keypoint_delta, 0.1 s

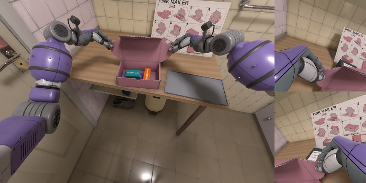R 163 303 493, -75 62 23, 29 0 96, 1, tips 15 38 125, 21 54 126, 4 55 126, -13 53 122. L -131 304 524, 79 61 7, 9 0 -100, 2, tips 15 -39 125, 21 -55 126, 4 -57 125, -13 -52 122. Base. Head 7 53. Camera 1287, 0 79 61, 100 0 0

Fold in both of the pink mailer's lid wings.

R490501474510500533513500523t500507498i500498500m500497498r500496500 L504500473498500535493500525t500499500i500502500m501500500r500501500 B500500500
